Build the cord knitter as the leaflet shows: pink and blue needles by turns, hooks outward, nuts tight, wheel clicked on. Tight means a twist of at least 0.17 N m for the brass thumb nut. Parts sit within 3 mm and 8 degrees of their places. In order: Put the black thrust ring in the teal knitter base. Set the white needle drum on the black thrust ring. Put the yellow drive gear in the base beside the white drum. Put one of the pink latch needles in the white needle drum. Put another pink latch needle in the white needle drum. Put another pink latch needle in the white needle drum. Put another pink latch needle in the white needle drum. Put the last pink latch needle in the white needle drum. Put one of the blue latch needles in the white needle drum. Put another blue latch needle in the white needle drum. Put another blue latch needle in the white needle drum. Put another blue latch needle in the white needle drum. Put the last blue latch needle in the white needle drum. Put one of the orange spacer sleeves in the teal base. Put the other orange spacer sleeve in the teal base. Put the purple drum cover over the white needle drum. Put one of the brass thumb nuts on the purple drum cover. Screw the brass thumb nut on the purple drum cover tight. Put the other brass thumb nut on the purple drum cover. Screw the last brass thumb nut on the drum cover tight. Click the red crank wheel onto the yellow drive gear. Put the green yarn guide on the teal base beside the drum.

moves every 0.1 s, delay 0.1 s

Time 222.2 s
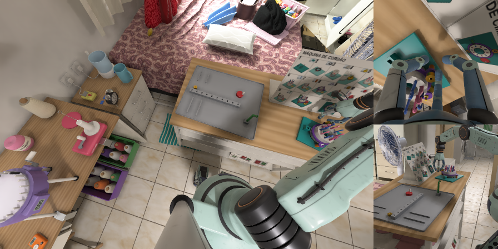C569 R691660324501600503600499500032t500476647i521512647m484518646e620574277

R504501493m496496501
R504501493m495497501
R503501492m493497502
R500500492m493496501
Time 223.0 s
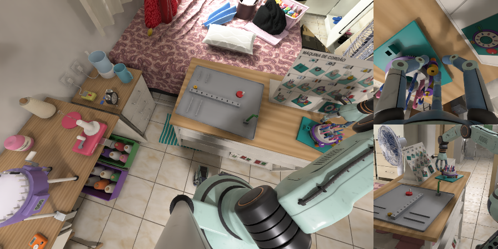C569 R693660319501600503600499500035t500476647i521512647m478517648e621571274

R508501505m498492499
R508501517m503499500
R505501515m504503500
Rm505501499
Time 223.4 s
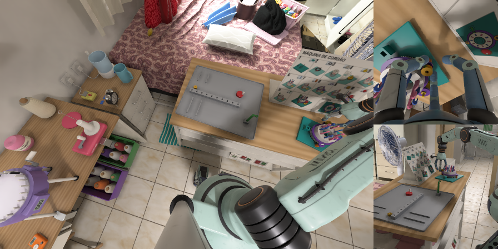C569 R695660322501600503600499500034t500476647i521512647m475510647e623578275

Rm503502499
hold
R499500501
R492500508
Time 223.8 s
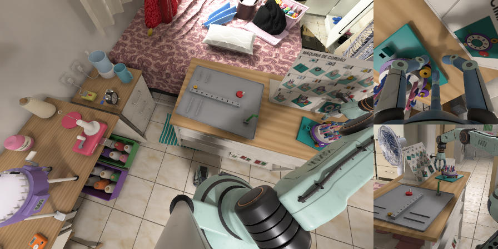C569 R696660323501600503600499500032t500476647i521512647m479512646e623581275

R485500512
R487500504
R494499493
R500500490
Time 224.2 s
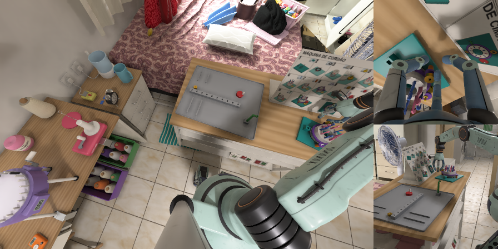C569 R691660325501600503600499500033t500476647i521512647m483517646e621575277

R503500492m496496501
R504501494m495496501
R503501494m494496501
R502501492m494495501
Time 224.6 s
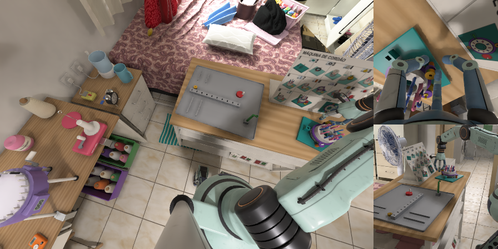C569 R693660323501600503600499500032t500476647i521512647m483516646e621574276

R500500491m493495501
R498500491
R497500492m493494501
R500500492m494492501
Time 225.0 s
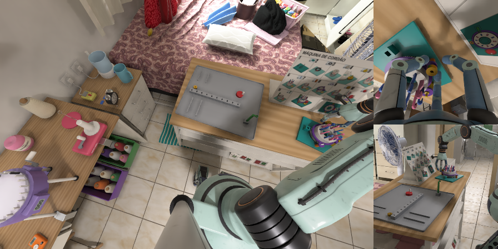C569 R693660320501600503600499500035t500476647i521512647m479517647e621572274

R505501494m496490500
R509501506m500495499
R507501518m504501499
R496500522m505504499
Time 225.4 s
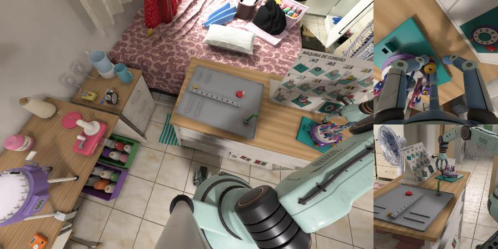C569 R695660320501600503600499500035t500476647i521512647m474508647e622574274

R486500518m504501499
R487499505m503500499
R493500493m502498499
R500501490
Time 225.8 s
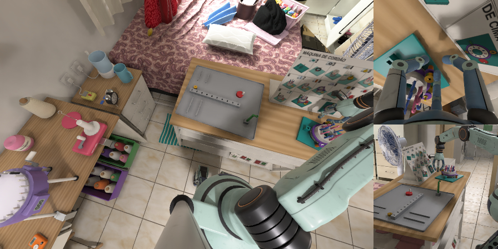C569 R691660325501600503600499500032t500476647i521512647m482516646e621576277

R503501492m497497501
R504501493
R504501492m493498502
R502501492m491495502
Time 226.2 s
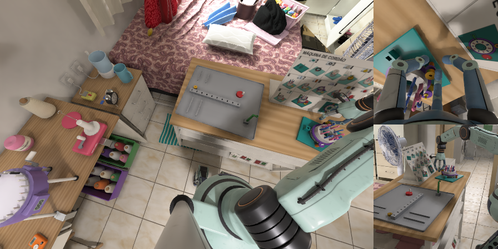C569 R692660323501600503600499500031t500476647i521512647m485516645e621574276

R500501492m490494502
R498500491m490493502
R497500491m492494501
R500500491m494492500
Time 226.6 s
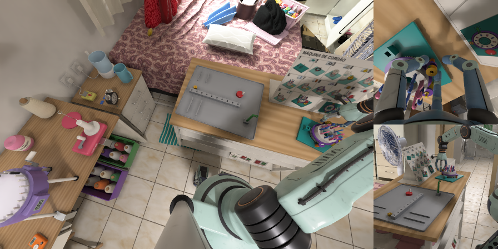C569 R693660320501600503600499500035t500476647i521512647m478517648e621572274

R505500494m497491499
R509500506m500494499
R507501518m503500499
R496501522m505503500
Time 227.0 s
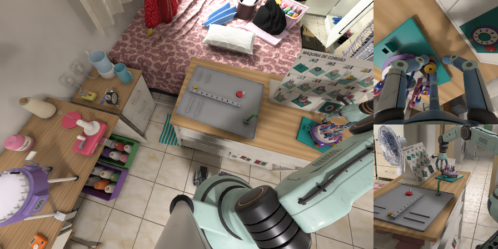C569 R695660320501600503600499500035t500476647i521512647m473508647e622574274

R486500518m505501499
R486499505m504501499
R494500493
R500501490m500497500
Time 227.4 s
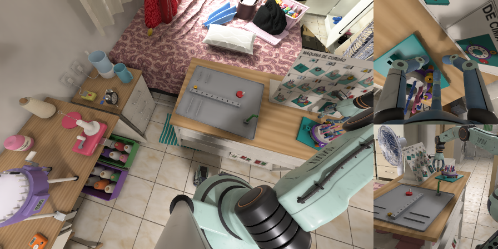C569 R691660325501600503600499500032t500476647i521512647m482516646e621575277

R504501492m496498501
R505501492m492496502
R504501491m490497502
R502501491m489496502
